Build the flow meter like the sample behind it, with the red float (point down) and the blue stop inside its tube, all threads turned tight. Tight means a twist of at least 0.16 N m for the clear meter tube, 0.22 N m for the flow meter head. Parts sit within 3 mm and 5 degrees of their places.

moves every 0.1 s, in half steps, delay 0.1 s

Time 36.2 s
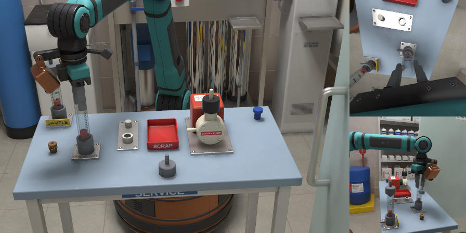C530 R437651521500600500533500406031

R502498502498642502500
R502498502498642502500
R501498502499644502500
R501498502499644503500
R501498502498644501500
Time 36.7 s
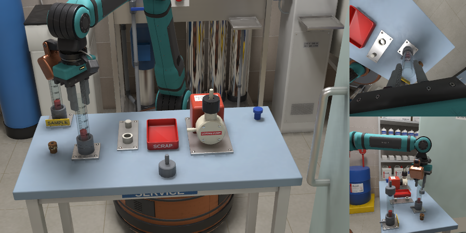C530 R437651521500600500436500423031

R502498501499636502500
R501498503499614502500
R501498502499584502500
R502498502500550502500
hold
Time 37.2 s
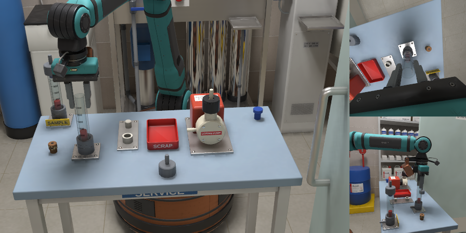C530 R437651521500600500400500507031

hold
hold
hold
R500498502500476502510
R500498502500450502500
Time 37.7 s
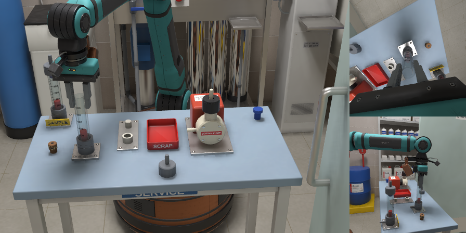C530 R437651521500600500401500511041

R500500502500412502500
R502500502500386502500
R502500502500366500500
R501500502500360500500
R501500503502358501500
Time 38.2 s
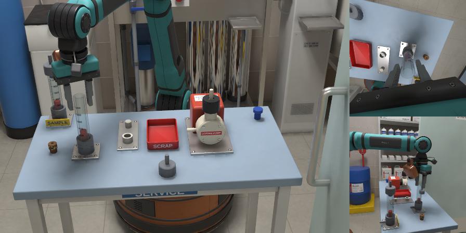C530 R437651521500600500416500445041

R502500504502358501500
R503500503501358502500
R502500504500358500500
R501498504500358500500
R502498502500358500500
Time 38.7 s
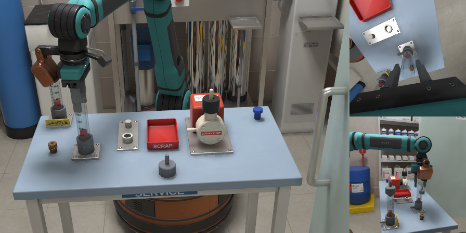C530 R437651521499600500503500400041

R502498502500358500500
R501500503500358500500
R501500503500358500500
R502500504500358500500
R502500503500358500500
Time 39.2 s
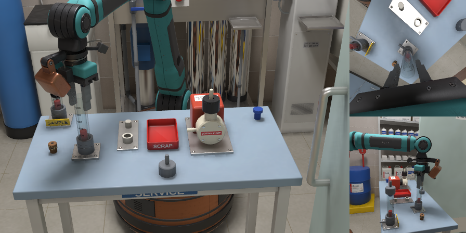C530 R437651521499600500592501460041

R502500504500358500500
R500500502502358500500
R502498502502356500500
R502498502502358500500
R503498503500364500500
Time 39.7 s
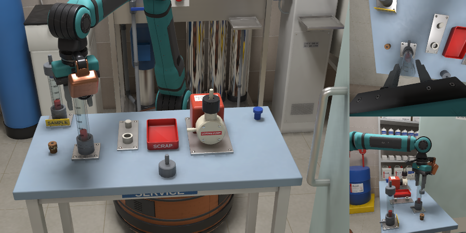C530 R437651521499600500582500558041

R500500503500378500500
R501500501500408500500
R501500502500442500481
hold
R501500504500502500500
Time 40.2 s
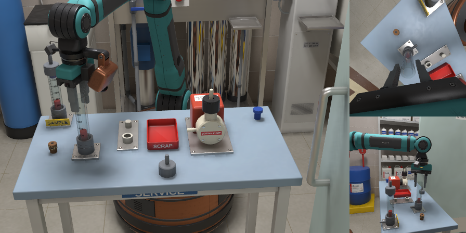C530 R437651521499600500533501595041

R501500504500550500500
R501500504500594500500
R501500502498626501500
R501500502498638501500
R501500501497642500500
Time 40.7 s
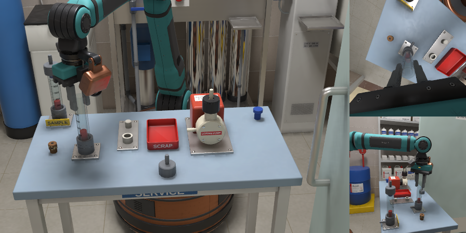C530 R437651521499600500581500559031

R502500501497642500500
R502500501497642501500
R502500502498642502500
R502500502498642502500
R502500502498642502500
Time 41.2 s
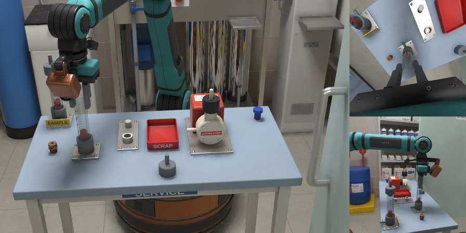C530 R437651521500600501596500471031

R501500502496642502500
R501500502497642502500
R501500501497642503500
R502500501499642502500
R501500503499642502500
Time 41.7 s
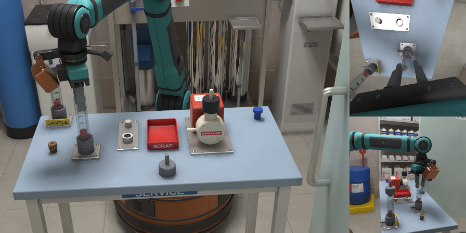C530 R437651521500600500525500403031

R502498502500642502500
R502498502498642502500
R501498502499640502500
R501498502499632503500
R501498502498618501500
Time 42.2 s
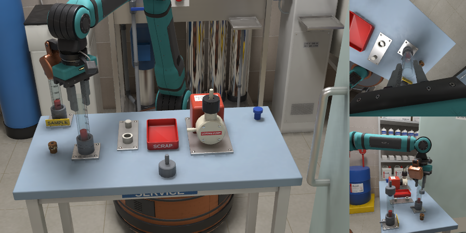C530 R437651521500600500431500428031

R502498501499594502500
R502498501499570502500
R501498503499542502500
hold
hold
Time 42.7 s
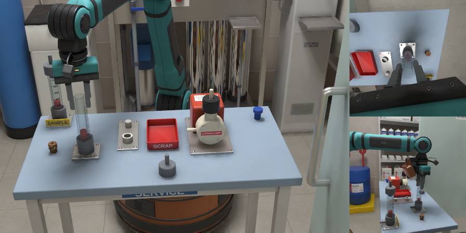C530 R437651521500600500403500477031

hold
R501498502500502502515
hold
hold
hold
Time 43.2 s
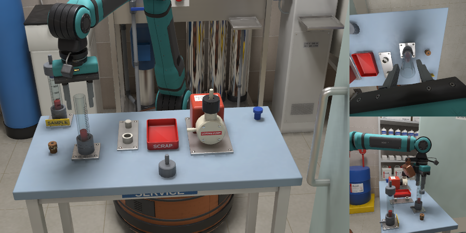C530 R437651521500600500403500477046

R501500502
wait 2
R502480502
R502458502500498500510
R505426505500492500500
R514406509502482500500
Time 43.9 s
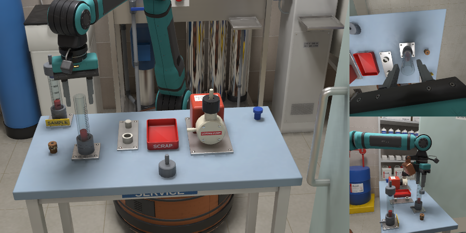C530 R437647521499600500403499477055

R539400524506466501500
R570410542513450506500
R604436563520430511500
R627460576525414517500
R637486582529402527500
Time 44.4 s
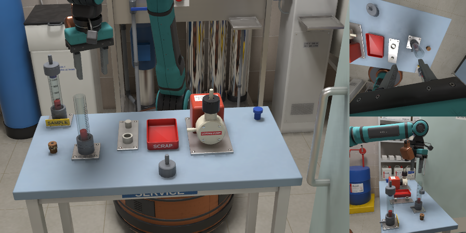C530 R451629530493599508419499442056

R638506582532394535500
R634520577528386543500
R633526570523380550500
R631532565513376554500
R634536559502374554500
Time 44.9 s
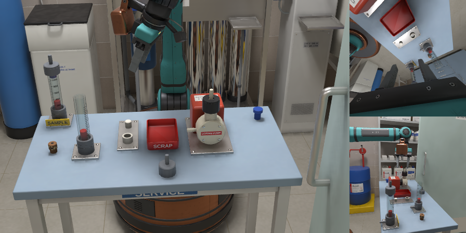C530 R476632543459591508479499402056

R635542554492372551500
R641546549485370545500
R649552548480368536500
R657556547477370527500
R661562550479372515500
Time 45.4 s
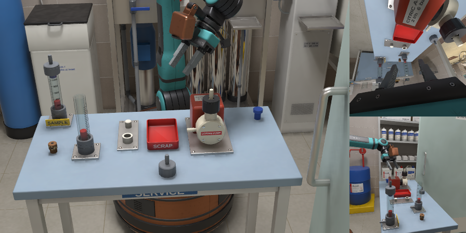C530 R505641554446571454566501425056

R664568552484376507500
R664574556491382501500
R664578555497390497500
R656580553499402494500
R646582548500414494500
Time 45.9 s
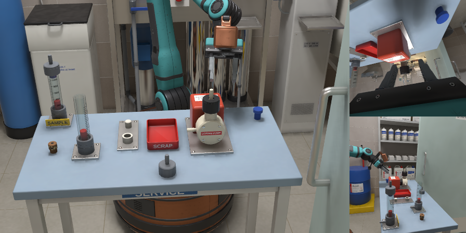C530 R538655564499564423600503501056

R626582534500430494500
R604580519501444496500
R574568504501464496500
R546552493
R522532490
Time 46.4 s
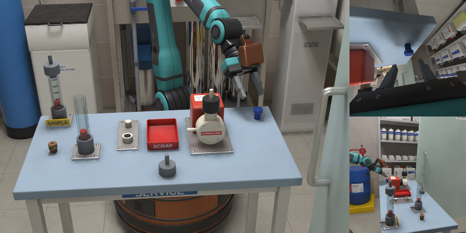C530 R560671569533564430590501543056

hold
hold
hold
hold
R510508498
R515518492
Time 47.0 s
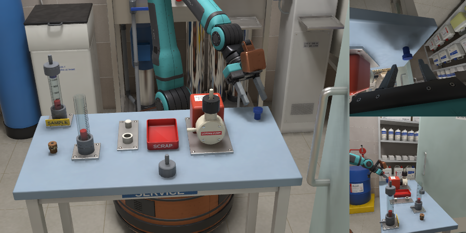C530 R561674568534564431590500544056

R517528488
R517530488
R513526491
R512518495
hold
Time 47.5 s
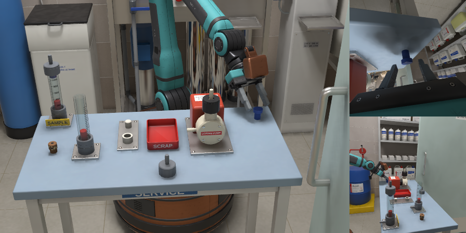C530 R564678565534564431590500544056

hold
hold
R505502503500498500467
hold
hold
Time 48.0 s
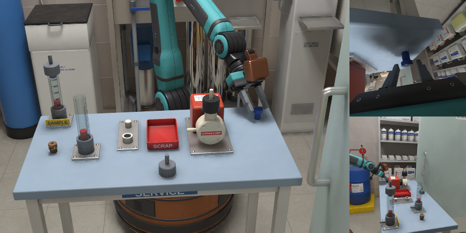C530 R564680564535564431589500545035

hold
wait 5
R506502505
hold
hold
R506504505
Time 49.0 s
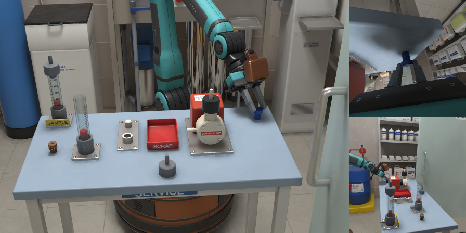C530 R564680564535563431589500545029

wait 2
R504484504500502500500
R501464503
R487428498499506502500
R470402492499510502500
R442384483499516502500
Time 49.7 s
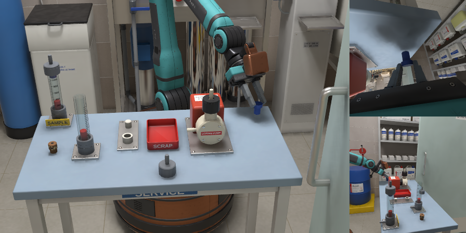C530 R562670564533563430590500543029

R415382473500518500500
R393390465498522499500
R380400461498524499500
R371412457497526501500
R366422454499528502500
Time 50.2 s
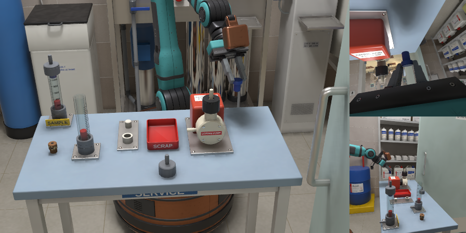C530 R543650557524563426595499531029

R358430450499530502500
R356436451499532502500
R351442451500532502500
R350446451500532502500
R347452450500532502500
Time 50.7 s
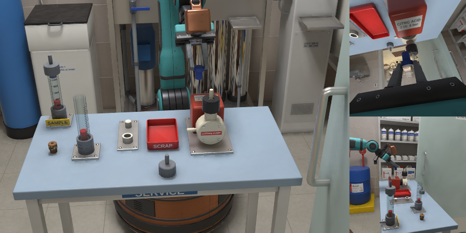C530 R513635547509564423599500511029

R346456448498532502500
R344462449498532502500
R344466448498530502500
R344470449500530502500
R343474449500528502500
